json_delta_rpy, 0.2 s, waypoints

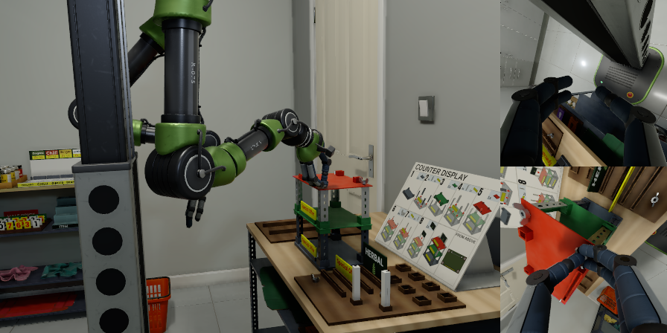R 436 57 258, 38 27 -89, -77 -43 -46, 0, tips 0 -7 144, 12 3 144, -12 7 145. L 74 129 163, -21 -64 -74, -24 76 -60, 32, tips 0 25 145, 12 -24 147, -12 -24 146. Base. Camera 23 -1069 474, 18 97 -14, 98 -19 -3

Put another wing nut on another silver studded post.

{"right": {"position": {"x": -0.1, "y": 0.2, "z": -0.1}, "thumb": {"thumb_x": 0.0, "thumb_y": 4.0, "thumb_z": -3.0}, "index": {"index_x": 0.0, "index_y": 1.5, "index_z": -1.0}, "middle": {"middle_x": 0.0, "middle_y": -1.5, "middle_z": -1.0}}, "left": {"position": {"x": 0.3, "y": 0.2, "z": 0.0}, "rotation": {"roll": 0.0, "pitch": 0.1, "yaw": 0.0}, "grip": 0.26, "thumb": {"thumb_x": 0.0, "thumb_y": -0.4, "thumb_z": -0.3}, "index": {"index_x": 0.0, "index_y": 0.3, "index_z": -0.7}, "middle": {"middle_x": 0.0, "middle_y": -0.1, "middle_z": -0.1}}, "base": {"forward": 0.0, "left": 0.2, "turn_left": 0.0}}
